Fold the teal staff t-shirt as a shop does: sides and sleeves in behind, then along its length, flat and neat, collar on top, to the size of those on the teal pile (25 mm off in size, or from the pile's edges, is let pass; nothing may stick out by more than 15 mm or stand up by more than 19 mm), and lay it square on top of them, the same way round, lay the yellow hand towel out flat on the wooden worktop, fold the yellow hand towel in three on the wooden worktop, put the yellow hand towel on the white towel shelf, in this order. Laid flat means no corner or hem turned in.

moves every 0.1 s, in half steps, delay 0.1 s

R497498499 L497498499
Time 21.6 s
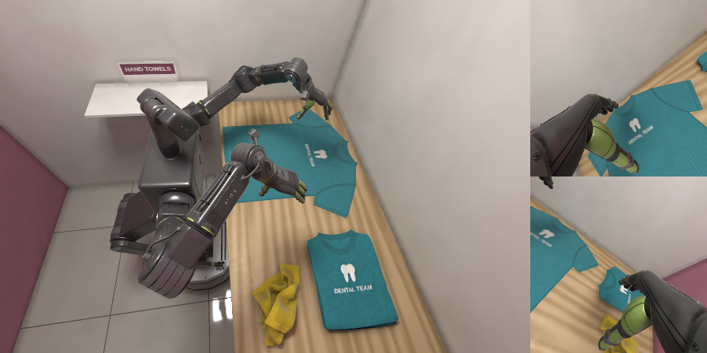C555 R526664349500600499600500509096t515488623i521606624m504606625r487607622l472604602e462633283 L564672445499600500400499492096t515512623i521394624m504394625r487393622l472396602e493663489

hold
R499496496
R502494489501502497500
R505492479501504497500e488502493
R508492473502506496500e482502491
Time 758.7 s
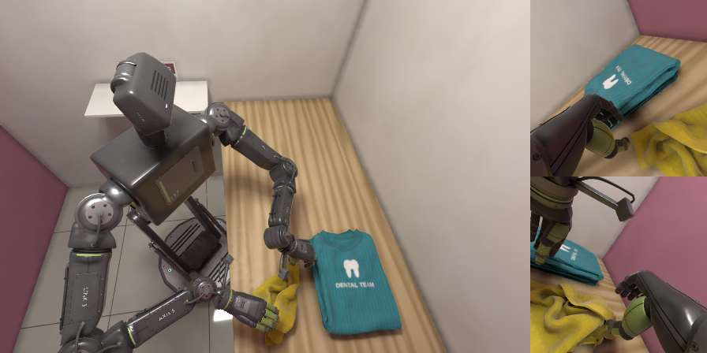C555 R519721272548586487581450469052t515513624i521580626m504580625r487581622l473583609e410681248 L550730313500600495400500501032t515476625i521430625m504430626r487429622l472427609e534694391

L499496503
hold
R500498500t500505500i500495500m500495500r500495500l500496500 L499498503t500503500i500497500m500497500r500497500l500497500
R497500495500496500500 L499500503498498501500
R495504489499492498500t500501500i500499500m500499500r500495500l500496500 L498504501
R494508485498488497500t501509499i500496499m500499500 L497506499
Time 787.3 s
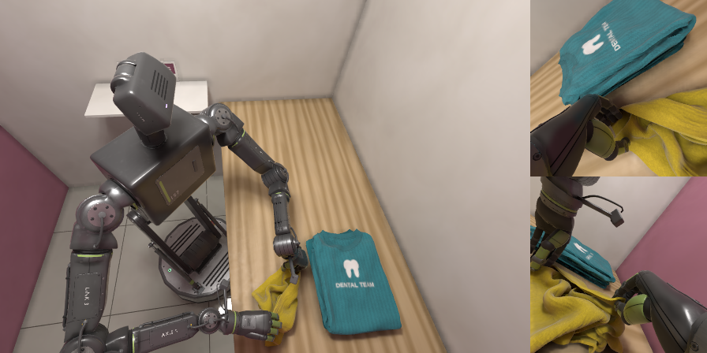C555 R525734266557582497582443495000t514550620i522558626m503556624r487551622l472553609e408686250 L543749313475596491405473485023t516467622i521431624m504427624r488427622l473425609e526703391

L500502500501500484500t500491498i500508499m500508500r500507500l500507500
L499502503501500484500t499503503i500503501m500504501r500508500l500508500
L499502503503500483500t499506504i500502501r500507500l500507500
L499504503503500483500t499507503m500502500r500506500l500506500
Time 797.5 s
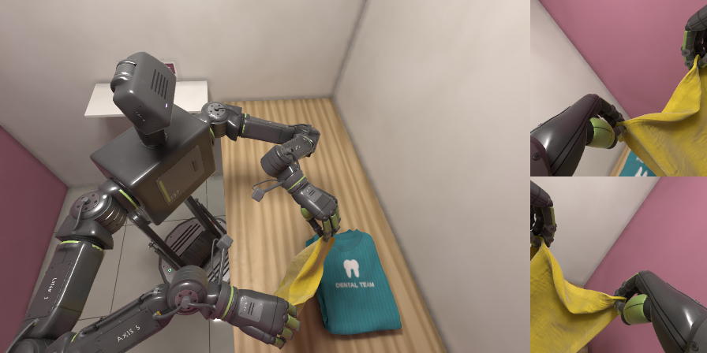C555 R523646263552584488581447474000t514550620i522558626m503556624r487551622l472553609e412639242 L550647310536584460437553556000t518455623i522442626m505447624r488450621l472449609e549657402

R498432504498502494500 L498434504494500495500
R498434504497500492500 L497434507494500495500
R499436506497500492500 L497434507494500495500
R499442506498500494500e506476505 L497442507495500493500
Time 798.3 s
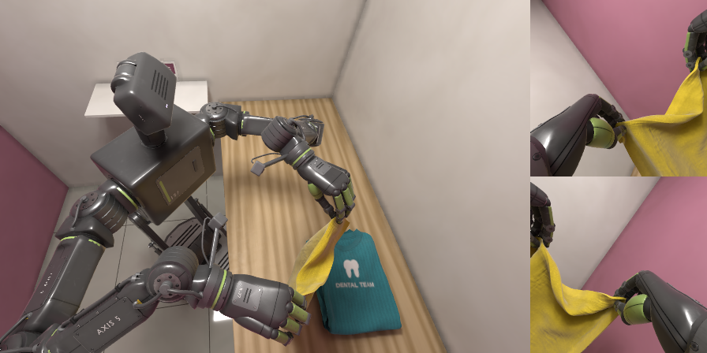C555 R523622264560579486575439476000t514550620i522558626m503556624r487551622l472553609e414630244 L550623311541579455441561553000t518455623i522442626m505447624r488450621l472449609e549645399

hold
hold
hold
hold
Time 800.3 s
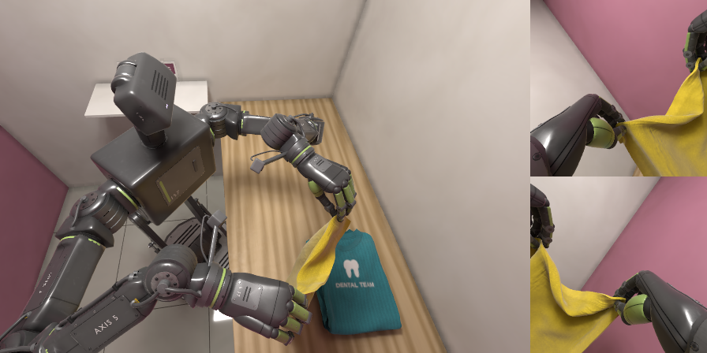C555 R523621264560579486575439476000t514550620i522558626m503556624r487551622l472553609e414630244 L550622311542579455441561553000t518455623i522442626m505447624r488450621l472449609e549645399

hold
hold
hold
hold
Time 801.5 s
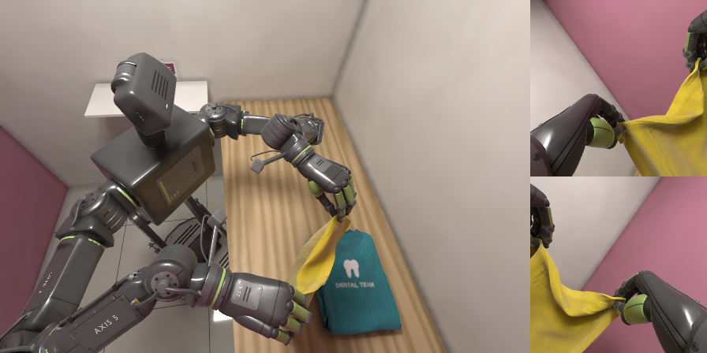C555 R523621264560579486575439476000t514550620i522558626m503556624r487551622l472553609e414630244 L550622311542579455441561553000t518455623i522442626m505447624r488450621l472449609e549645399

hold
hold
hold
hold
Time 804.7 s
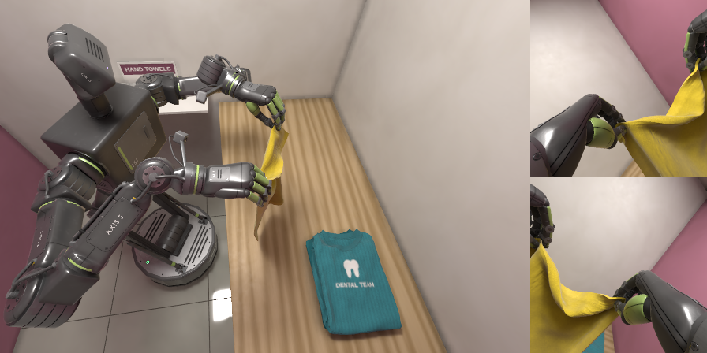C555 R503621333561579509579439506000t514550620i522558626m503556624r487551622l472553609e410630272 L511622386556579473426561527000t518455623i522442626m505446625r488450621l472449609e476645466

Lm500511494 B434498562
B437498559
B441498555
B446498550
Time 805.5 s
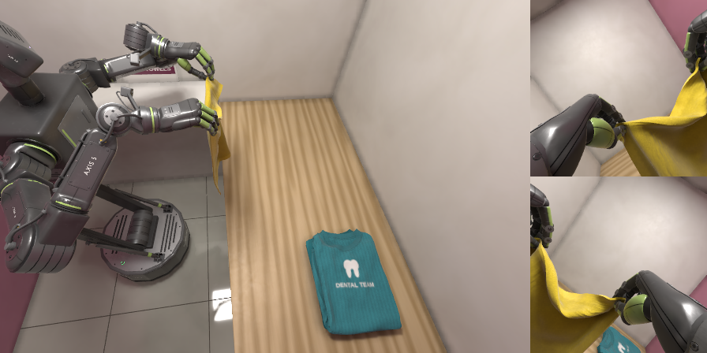C555 R470621377555579527574439529000t514550620i522558626m503556624r487551622l472553609e399630292 L461622430561579491421562503000t518455622i522442626m503447625r488450621l472449609e405645497

B486500514
B494500506
hold
hold
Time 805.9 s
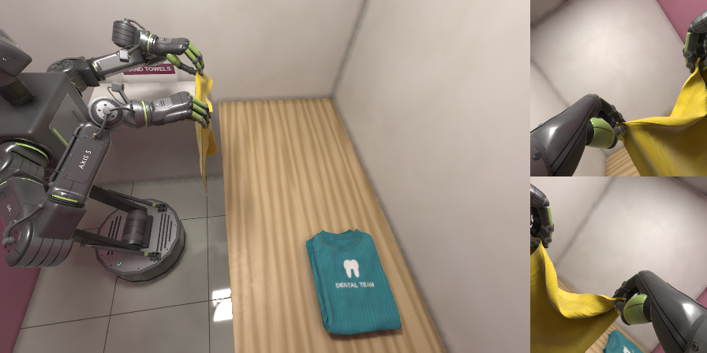C555 R467621380554579528573439530000t514550620i522558626m503556624r487551622l472553609e398630294 L457622433561579493421561501000t518455622i522442626m503447625r488450621l472449609e399645498

hold
L491494501
hold
hold
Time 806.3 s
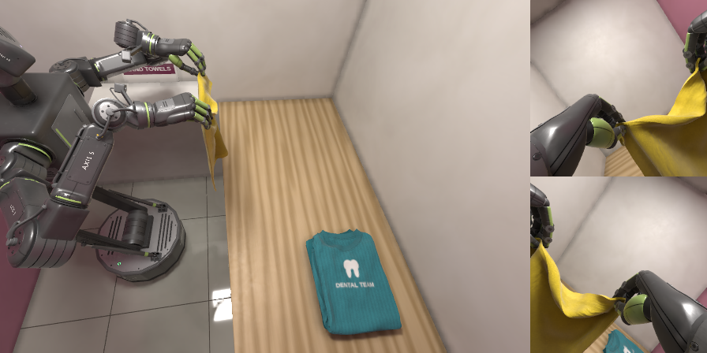C555 R467621380554579529573439530000t514550620i522558626m503556624r487551622l472553609e398630294 L457622433561579493421562501000t518455622i522442626m503447625r488450621l472449609e399645498

hold
hold
R498498501 L498498501
hold
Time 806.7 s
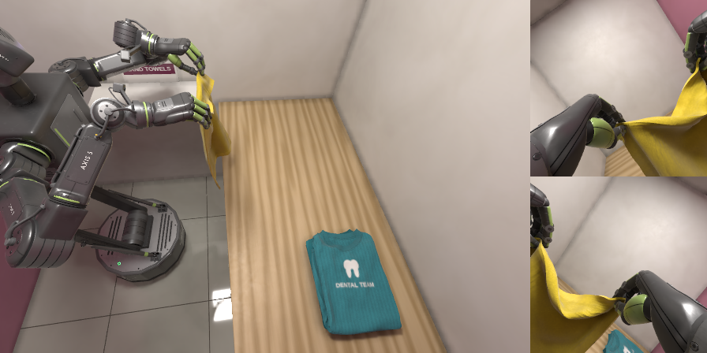C555 R467621380554579528573439530000t514550620i522558626m503556624r487551622l472553609e398630294 L457622433561579493421561501000t518455622i522442626m503447625r488450621l472449609e399645498

hold
hold
hold
hold
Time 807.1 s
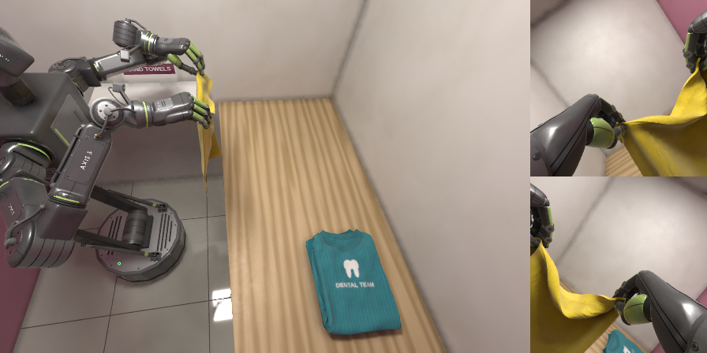C555 R467621380554579529573439530000t514550620i522558626m503556624r487551622l472553609e398630294 L457622433561579493421561501000t518455622i522442626m503447625r488450621l472449609e399645498

R494504502498500501500 L495506506501500502500
R487510502498500504500 L489516512501502504500
R482518502499502506500 L484526518499502506500
R478524503497504507500 L480532524500502507500
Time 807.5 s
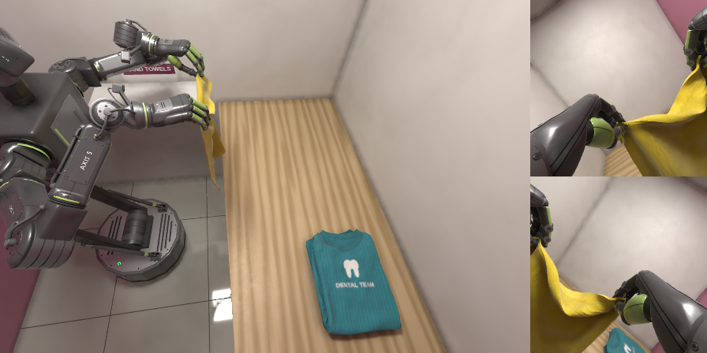C555 R465624380553580527575441530000t514550620i522558626m503556624r487551622l472553609e397630293 L455626435559580492420559502000t518455622i522442626m503447625r488450621l472449609e397647501

R475532502495502511500 L480542524501502512500
R477540501495502511500 L480552521502504513500
R484548501495502511500 L486558515501504512500
R488552501497502509500 L490558507500502510500
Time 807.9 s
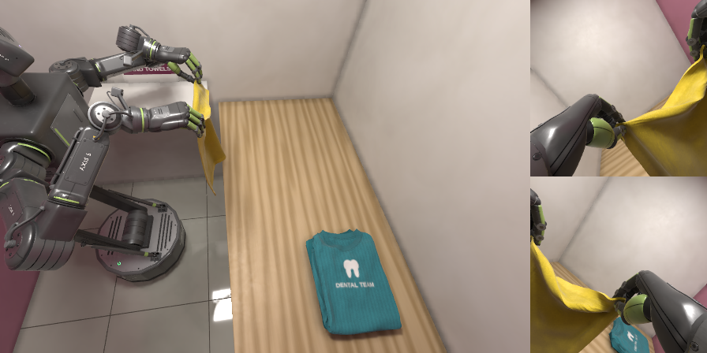C555 R460634380546585523580448530000t514550620i522558626m503556624r487551622l472553609e397632292 L451639440551586491414552505000t518455622i522442626m503447624r488450621l472449609e393654506

R490554500497500509500 L492560503501500509500
R491556497497500509500e497516492 L494562502501500509500
R492558496497500509500e496516491 L494562502501500509500
R493560497496500508500e498516494 L494562502501500509500
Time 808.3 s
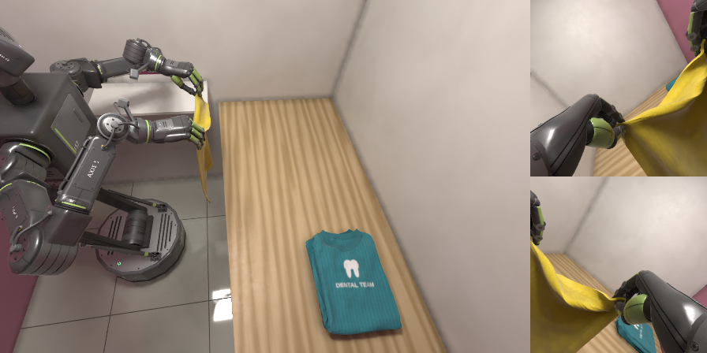C555 R459646379541589521583454531000t514550620i522558626m503556624r487551622l472553609e397636291 L450651440546588492412546505000t518455622i522442626m503447624r488450621l472449609e390661508

R493562497496500508500 L494564502501500509500
R494564499497500509500 L495566503500500510500e482528512
R496562498497500509500 L497564502500500510500
R496562498496502508500 L498564501501502509500
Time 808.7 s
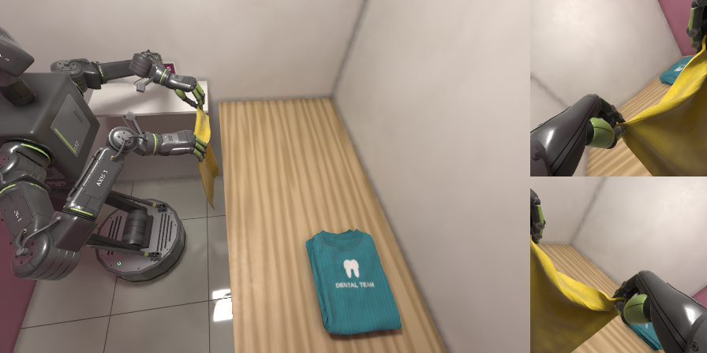C555 R458660379535592519586460532000t514550620i522558626m503556624r487551622l472553609e397641290 L449666440539592492408540505000t518455622i522442626m503447624r488450621l472449609e387667511

R497562499496502508500 L498564501501502509500
R498562501497500509500 L498562501500500510500
R498560501497500509500 L500562500501498512500
R500560500497500509500 L500564500501500512500
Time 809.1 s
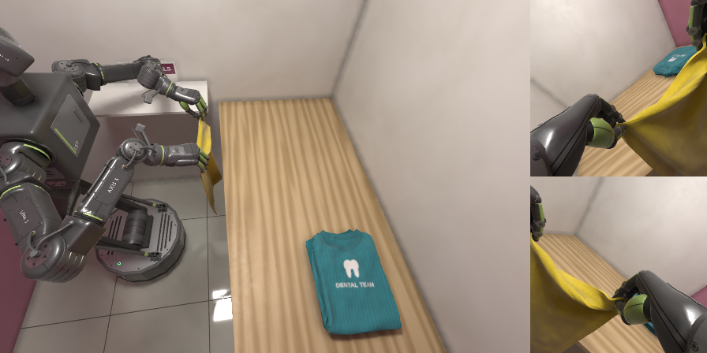C555 R458676379528595516589468533000t514550620i522558626m503557624r487551622l472553609e398646290 L450683440531595493405532506000t518455622i522442626m503447624r488450621l472449609e384674511

R500562500495500511500e507516503 L500562500501500512500
R499562498495500511500e506514505 L498562501501500512500
R498562501495500511500e509518506 L500562500500500510500
R498562501495500511500e508522512 L498564501500500510500
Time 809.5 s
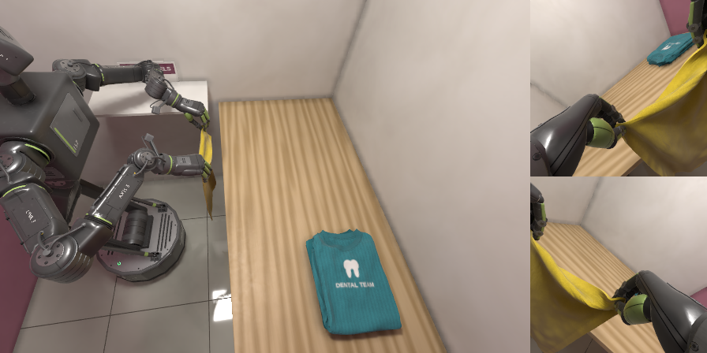C555 R458689379521597513591476533000t514550620i522558626m503557624r487551622l472553609e399650292 L449696440524597493403524506000t518455622i522442626m503447624r488450621l472449609e381679511

R498552501497500509500e508514509 L500552500501500509500
R497546499498500508500 L498546501501500509500
R497534499499500506500 L498534501
R497522499498500504500 L498522501501500504500
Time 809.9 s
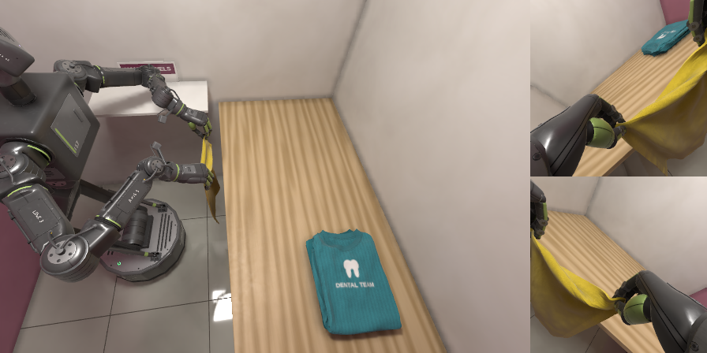C555 R458699379515598512592482534000t514550620i522558626m503557624r487551622l472553609e400653293 L450706441518598493402519506000t518455622i522442626m503447624r488450621l472449609e379683511

R498510501 L497510499
R498502501 L497500499500500500500
hold
hold
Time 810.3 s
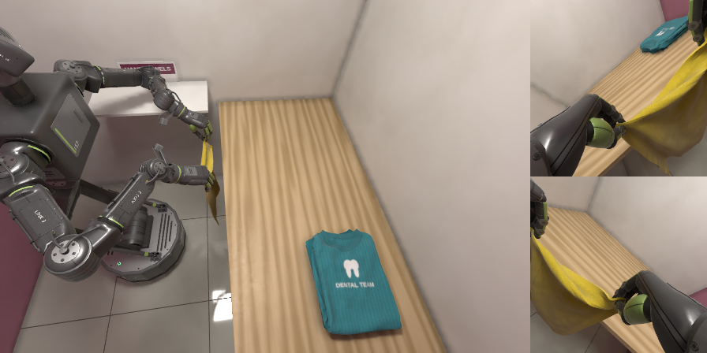C555 R458701379514598511593483534000t514550620i522558626m503557624r487551622l472553609e401654293 L449708441517598494402517506000t518455622i522442626m503447624r488450621l472449609e379684510

hold
hold
hold
L499496498
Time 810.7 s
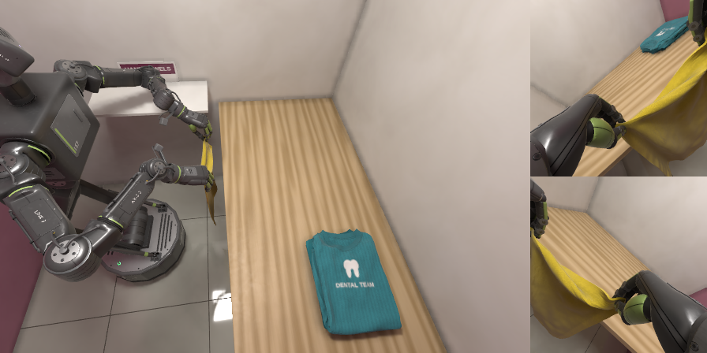C555 R458701379514598511593483534000t514550620i522558626m503557624r487551622l472553609e401654293 L449708441517598494402517506000t518455622i522442626m503447624r488450621l472449609e379683510

hold
hold
hold
hold
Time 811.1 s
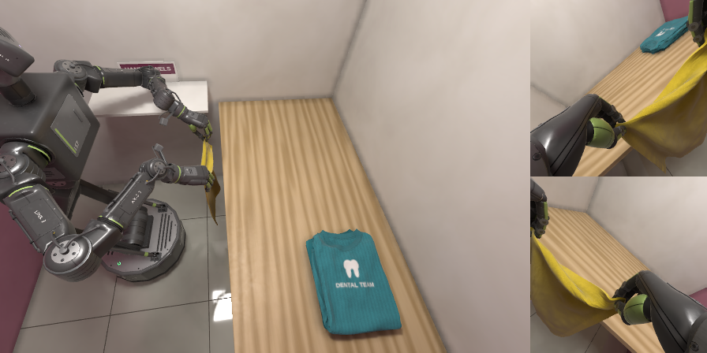C555 R458701379514598511593483534000t514550620i522558626m503557624r487551622l472553609e401654293 L450707440517598494402517506000t518455622i522442626m503447624r488450621l472449609e379683510

hold
hold
hold
hold
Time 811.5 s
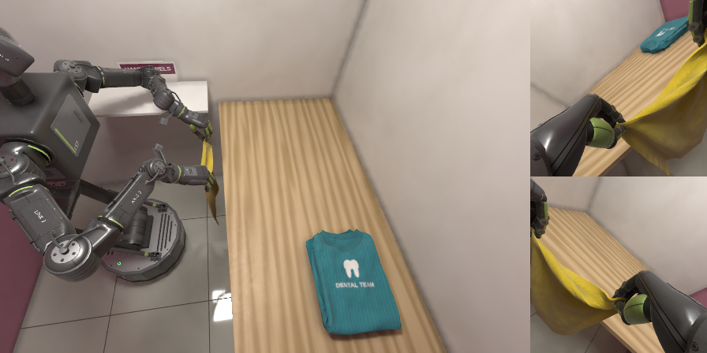C555 R458701379514598511593483534000t514550620i522558626m503557624r487551622l472553609e401654293 L450707440517598494402517506000t518455622i522442626m503447624r488450621l472449609e379683510

hold
hold
hold
hold
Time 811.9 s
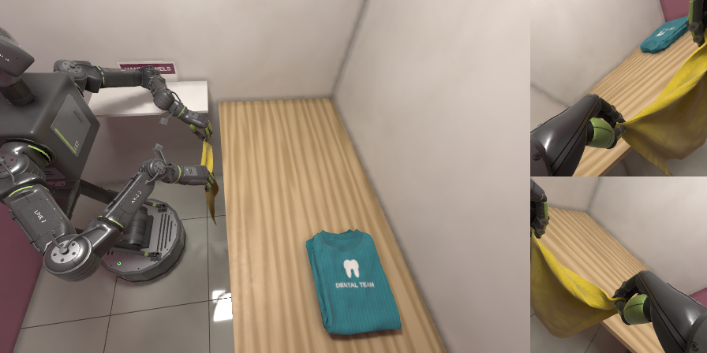C555 R458701379514598511593483534000t514550620i522558626m503557624r487551622l472553609e401654293 L450707440517598494402517506000t518455622i522442626m503447624r488450621l472449609e379683510

hold
hold
hold
hold
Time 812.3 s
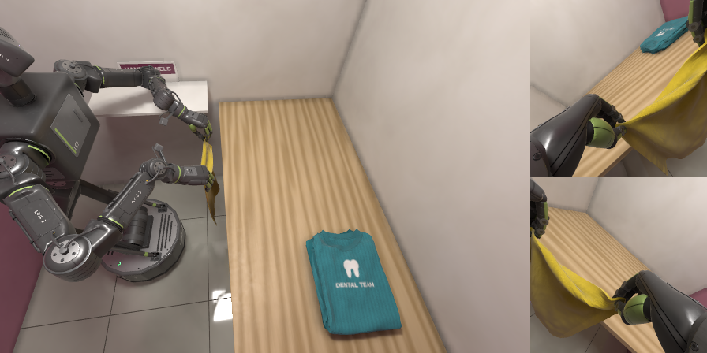C555 R458701379514598511593483534000t514550620i522558626m503557624r487551622l472553609e401654293 L450707440517598494402517506000t518455622i522442626m503447624r488450621l472449609e379683510

hold
hold
hold
hold
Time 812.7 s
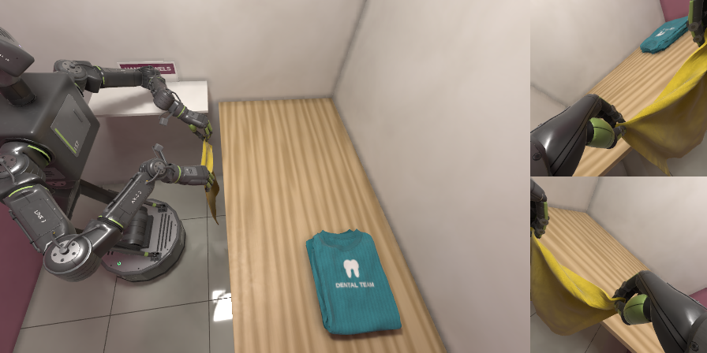C555 R458701379514598511593483534000t514550620i522558626m503557624r487551622l472553609e401654293 L450707440517598494402517506000t518455622i522442626m503447624r488450621l472449609e379683510

hold
hold
hold
hold
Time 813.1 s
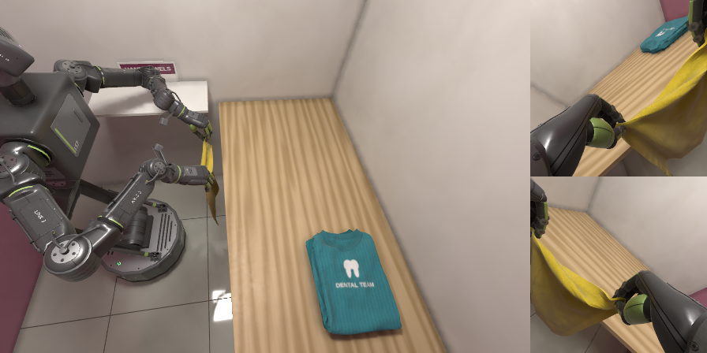C555 R458701379514598511593483534000t514550620i522558626m503557624r487551622l472553609e401654293 L450707440517598494402517506000t518455622i522442626m503447624r488450621l472449609e379683510

hold
hold
hold
hold
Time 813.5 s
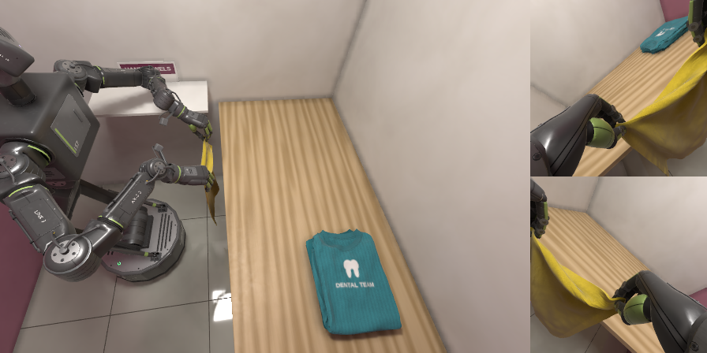C555 R458701379514598511593483534000t514550620i522558626m503557624r487551622l472553609e401654293 L450707440517598494402517506000t518455622i522442626m503447624r488450621l472449609e379683510

hold
B504500500
B510500500
B517500501
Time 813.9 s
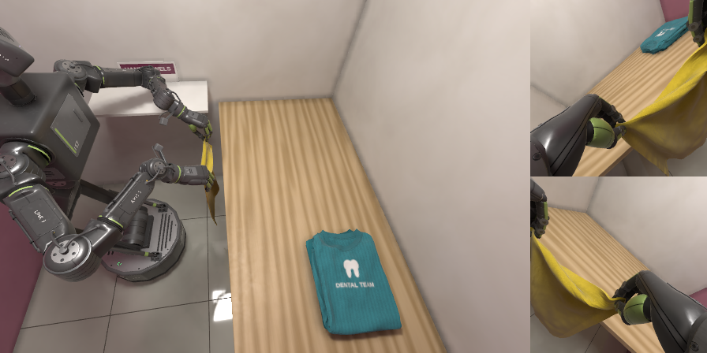C555 R460701379515598511592483534000t514550620i522558626m503557624r487551622l472553609e403654293 L452707441517598494402518506000t518455622i522442626m503447624r488450621l472449609e381683510

B523500501
B529500501
B534499501
B539499502
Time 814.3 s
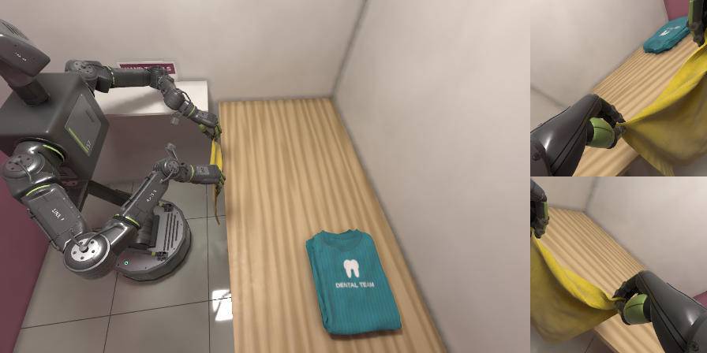C555 R472701380514598511592483534000t514550620i522558626m503557624r487551622l472553609e415654295 L463707442517598494402517506000t518455622i522442626m503447624r488450621l472449609e393684511

B543500502
B547500502
B550499502
B553499503
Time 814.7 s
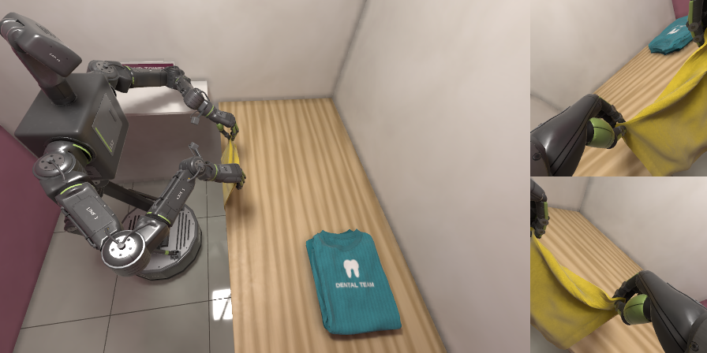C555 R493701383514598511592483535000t514550620i522558626m503557624r487551622l472553609e436654297 L483707445517598494402517505000t518455622i522442626m503447624r488450621l472449609e413684514

B556500503
B557500502
B558499502
B558499502
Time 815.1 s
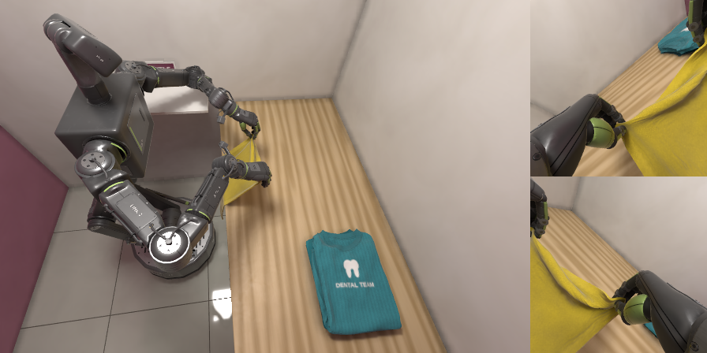C555 R518701387514598511592483535000t514550620i522558626m503557624r487551622l472553609e462654300 L508708448517598494402517505000t518455622i522442626m503447624r488450621l472449609e437683517

B557500503
B555500502
B553499502
B551499502
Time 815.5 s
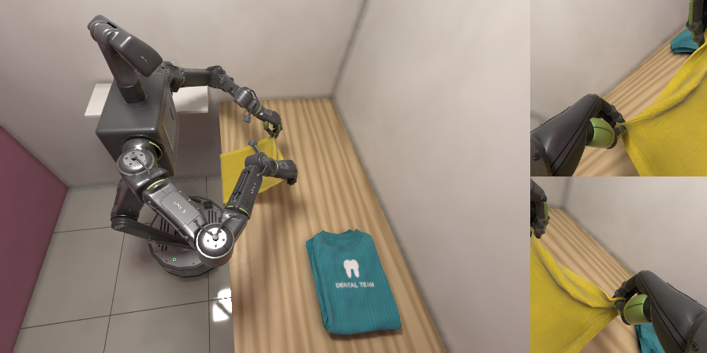C555 R542701390514598511592483536000t514550620i522558626m503557624r487551622l472553609e487654304 L532708452517598494402517504000t518455622i522442626m503447624r488450621l472449609e460683520

L497498499 B547500502
B543500502
B539499502
B534499502
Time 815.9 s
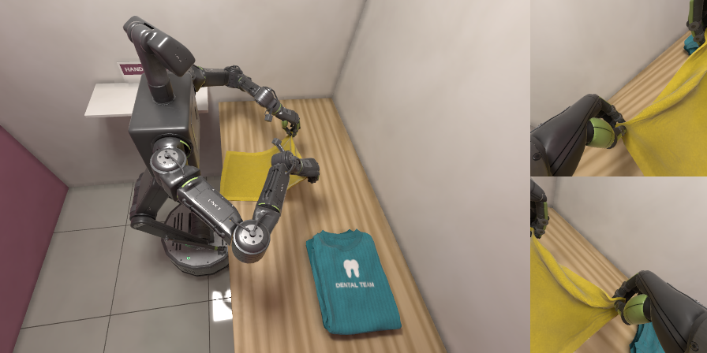C555 R564701394514598511591483537000t514550620i522558626m503557624r487551622l472553609e507654306 L553708455517598494402517503000t518455622i522442626m503447624r488450621l472449609e479683523

B528500501
B523500501
B517500501
B511500500
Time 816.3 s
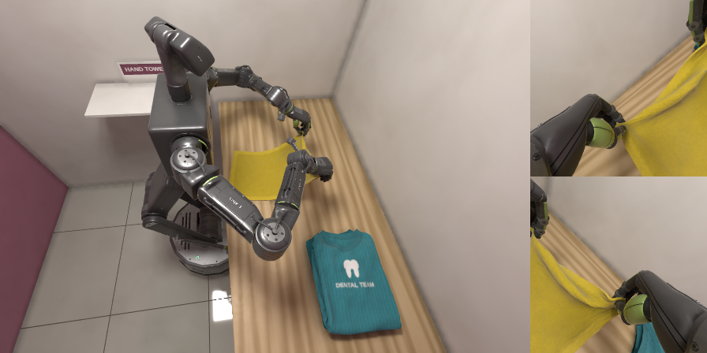C555 R573701395514598511591483537000t514550620i522558626m503557624r487551622l472553609e517654308 L562708457517598494402517503000t518455622i522442626m503447624r488450621l472449609e489683524

hold
hold
hold
hold
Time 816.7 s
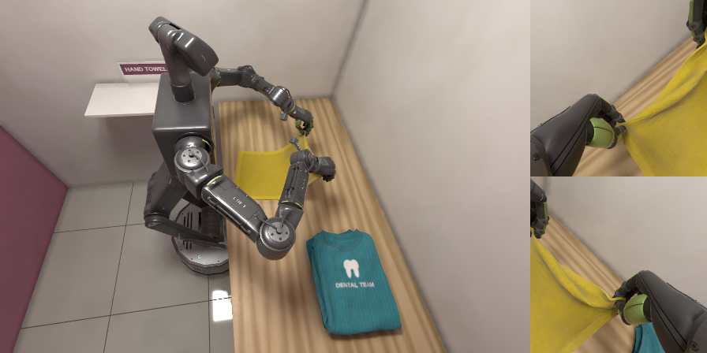C555 R573701395514598511591483537000t514550620i522558626m503557624r487551622l472553609e518654308 L562707457517598494402518503000t518455622i522442626m503447624r488450621l472449609e490683524

hold
hold
hold
hold
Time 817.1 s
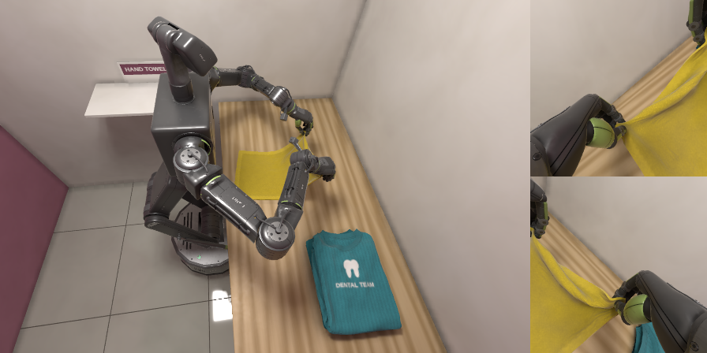C555 R573701395514598511591483537000t514550620i522558626m503557624r487551622l472553609e519654308 L563708457517598494402517503000t518455622i522442626m503447624r488450621l472449609e490684524

hold
hold
hold
hold
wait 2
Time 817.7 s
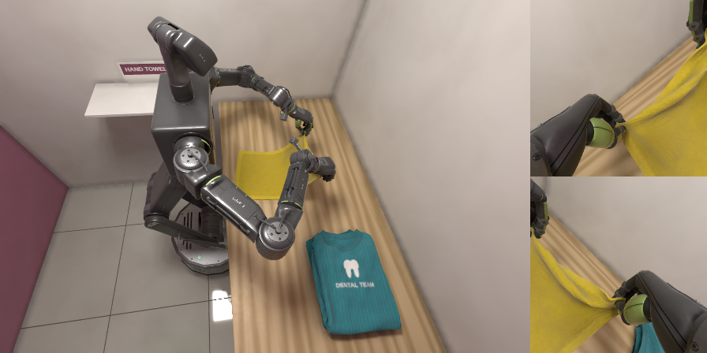C555 R573701395514598511591483537000t514550620i522558626m503557624r487551622l472553609e518654308 L562708457517598494402517503000t518455622i522442626m503447624r488450621l472449609e490684524

R503504501 L503502501
R508510502498502501500 L511508502500502500500
R516518501 L518514502499504503500
R521522503499502503500 L524518503499504503500
R527530504499504503500 L531522506501504502500
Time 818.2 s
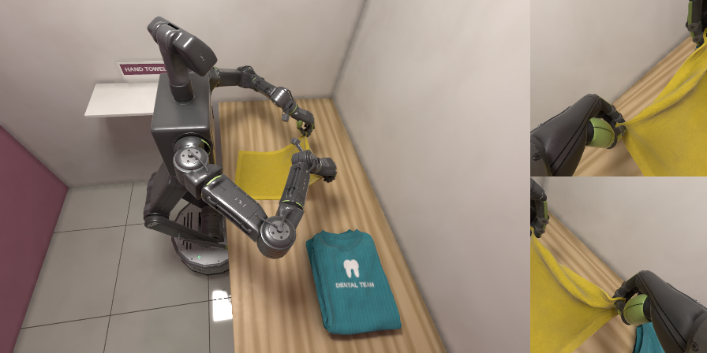C555 R576704395513599510592484536000t514550620i522558626m503557624r487551622l472553609e520655310 L566710457516599494401516505000t518455622i522442626m503447624r488450621l472449609e491684523

R529534504499506503500 L535528505502504503500
R531536503499506503500 L537530504501506504500
R531534503499504503500 L535528505499506503500
R531534503498504501500 L535528505499504503500
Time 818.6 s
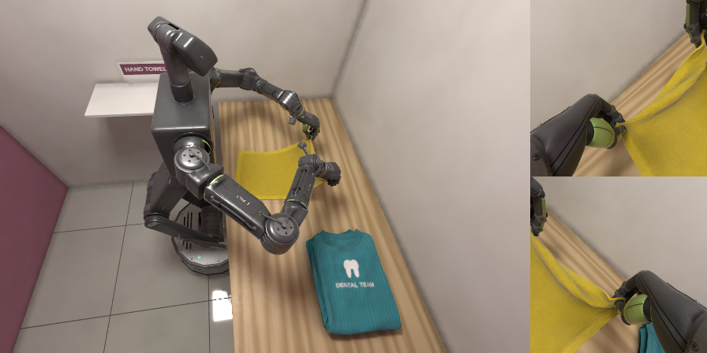C555 R584713396510599509594487532000t514550620i522558626m503557624r487551622l472553609e523659315 L575718458513599494401513509000t518455622i522442626m503447624r488450621l472449609e493685520

R531534503498504501500 L535530505499504503500
R533536502498504504500 L538530506501502502500
R533536502498504504500e516506528 L538528506501500504500
R534536504499502503500 L537528504501500504500
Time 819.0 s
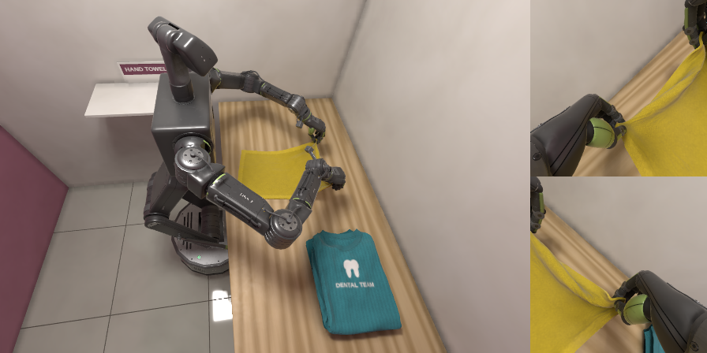C555 R592722397508599508595490530000t514550620i522558626m503557624r487551622l472553609e526662320 L583725459509599494401510511000t518455622i522442626m503447624r488450621l472449609e496687516

R534532504499502503500 L537528504501500504500
R533534502498502504500 L537528504e522496473
R530536501498502504500 L534530504501500502500
R528536502499502503500 L529532504501500504500
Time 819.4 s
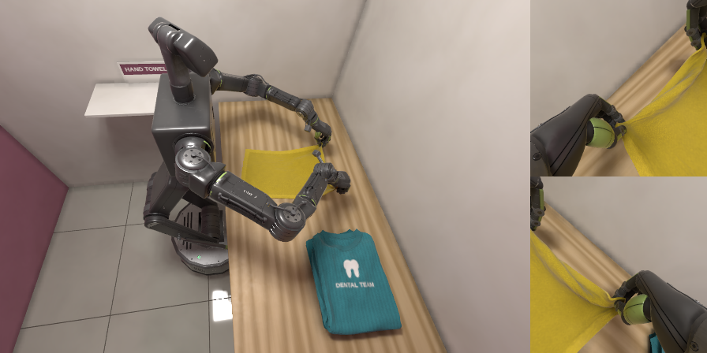C555 R598729397505600507596493529000t514550620i522558626m503557624r487551622l472553609e529665327 L591731460507600494401507511000t518455622i522442626m503447624r488450621l472449609e501686510

R524540503499504503500 L524534503501498504500
R520542501499504503500 L519534504
R517542500498502501500 L515534504501498502500
R513536501498502501500 L508534502
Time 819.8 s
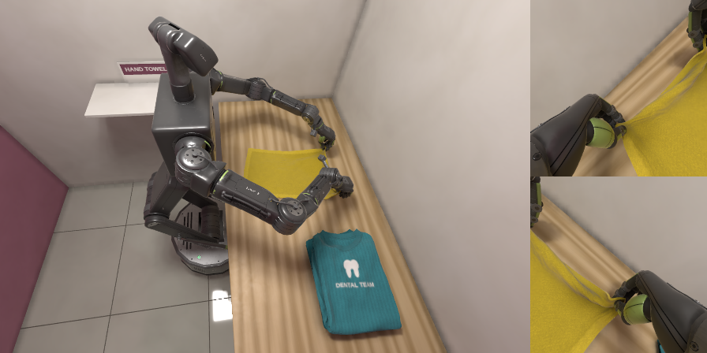C555 R604740398502600506596496526000t514550620i522558626m503557624r487551622l472553609e531670333 L596740461504600494401504510000t518455622i522442626m503447624r488450621l472449609e504688505

R508528502 L501530502501498502500
R503522501 L497524499500498500500
R500514500 L497516499
R500504500 L497508499
